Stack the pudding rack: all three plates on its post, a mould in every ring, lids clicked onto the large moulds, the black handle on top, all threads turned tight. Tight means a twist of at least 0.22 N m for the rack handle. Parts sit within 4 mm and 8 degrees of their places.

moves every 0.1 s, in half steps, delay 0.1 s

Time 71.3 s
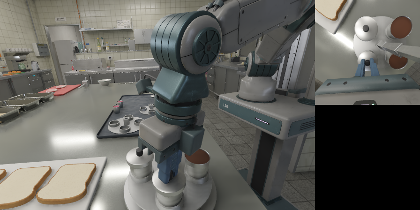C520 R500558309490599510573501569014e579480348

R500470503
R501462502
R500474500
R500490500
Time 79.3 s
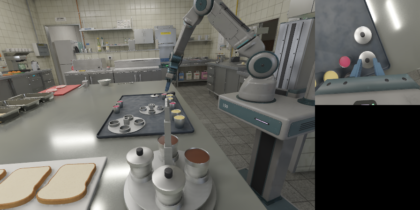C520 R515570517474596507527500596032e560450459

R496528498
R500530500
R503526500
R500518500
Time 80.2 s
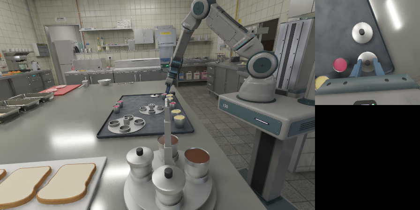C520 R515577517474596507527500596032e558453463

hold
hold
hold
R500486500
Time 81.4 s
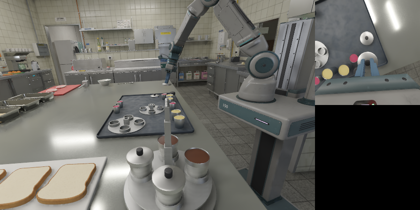C520 R515551511473596507527500596014e569439447

R500486392499498498500
R500494390499498498500
R502496388500498500500
R502496388498498501500
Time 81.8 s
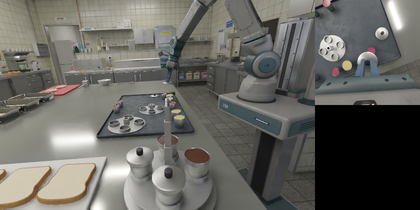C520 R515548489474596507525500597014e577433435

R502496388
R502496388499498498500e533484453
R502496388500496500500e534486454
R502496388
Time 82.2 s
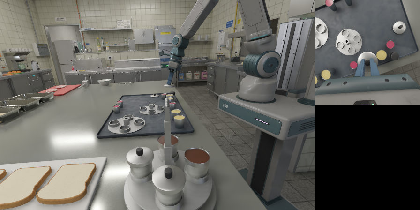C520 R516548465474596506524500597014e585429425

R502496388
R500496390499498498500
R502498388
R502496388498498501500
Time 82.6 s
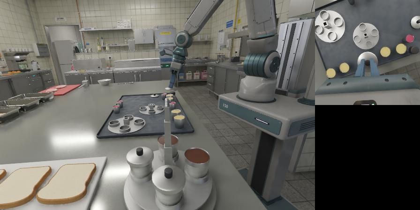C520 R516547442474596506523500597014e591428418

R502496388498498501500
R502496388
R501496387499498498500
R504496387
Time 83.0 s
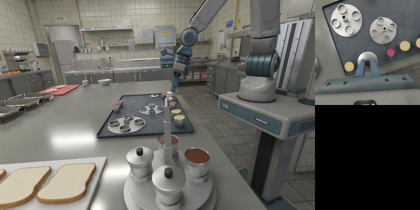C520 R516546419473596506522500598014e594428412

R502496388498496501500
R502496388
R502496388
R502496388499498498500
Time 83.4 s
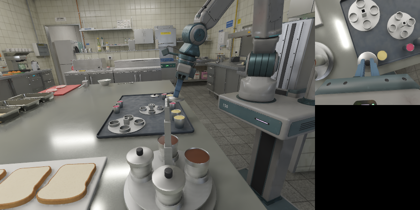C520 R516545395473596505520500598014e596429403

R503496390
R502496388e506518442
R504496387498498501500
R504496387498496501500
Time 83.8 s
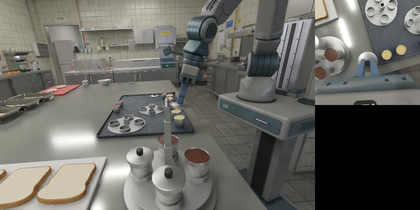C520 R517545372474596505519500598014e597433391

R502496391
R502496391500498500500
R502496388500498500500
R503498390
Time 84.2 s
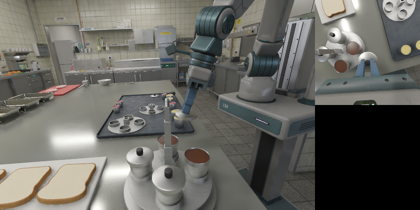C520 R517544352473596505517500598014e597437383

R503500393500498500500
R501510408500496500500
R502526430
R501528460
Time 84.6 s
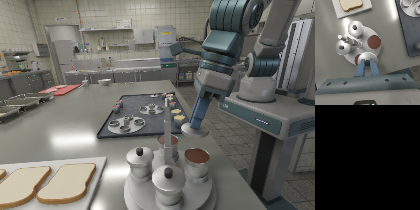C520 R517545328473596505515499599014e595446369

R500514483
hold
hold
hold
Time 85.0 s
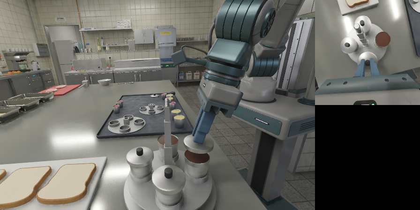C520 R517548324473596504515500599014e595448367

hold
hold
R500500503
hold
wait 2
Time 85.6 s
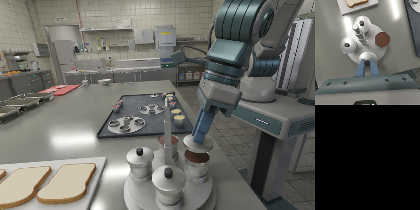C520 R517548324473596504515500599014e595447367

R501516502499500506500
R503530500500500510500
R503532500501500512500
R502524499501500509500
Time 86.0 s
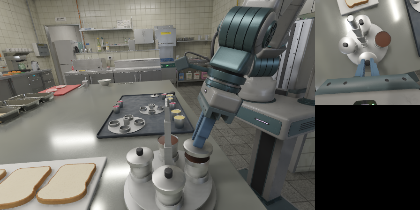C520 R517552325469595504515501599014e596448366

R498516501
R496510501
R496508501499500491500
R498508501497500485500
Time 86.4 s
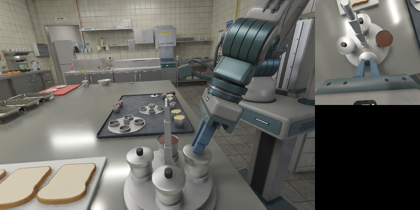C520 R517555324468595504515500599014e596450363

R498516501499500488500
R503522500
R503524500
R501528502
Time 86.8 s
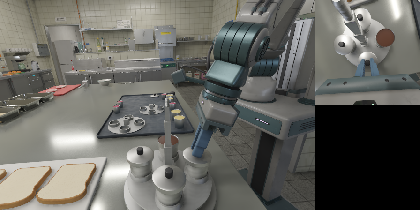C520 R517557324472596504515500599014e593451364

R501528502
hold
hold
R498506501
R498490501
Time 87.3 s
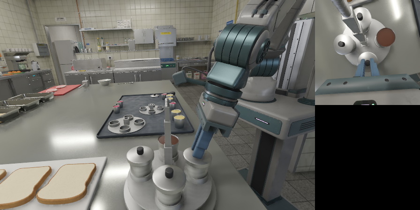C520 R517558324472596503515501599014e593451363

R498476501
R500468503
R501478502
R500490500
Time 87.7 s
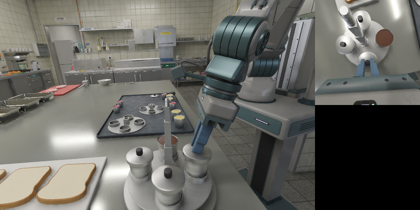C520 R517553325473596504515500599014e594449366

hold
hold
R500508500
R500518500
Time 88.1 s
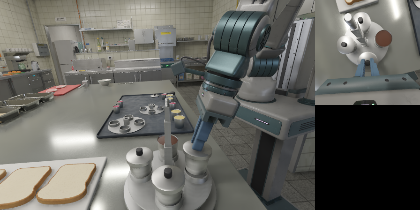C520 R517553325473596504515500599014e593449365

R500520500
R498516501
hold
hold
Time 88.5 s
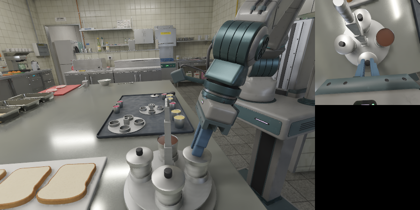C520 R517557325473596504515500599014e592451364

hold
R500500500500500500512
hold
hold
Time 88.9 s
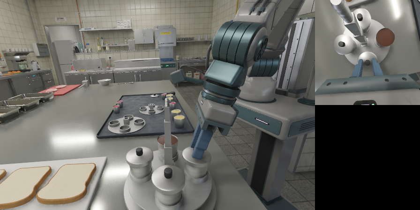C520 R517557325473596504515500599026e592451364

hold
R501496502
R500476503e511492505
R500452510
R496440532
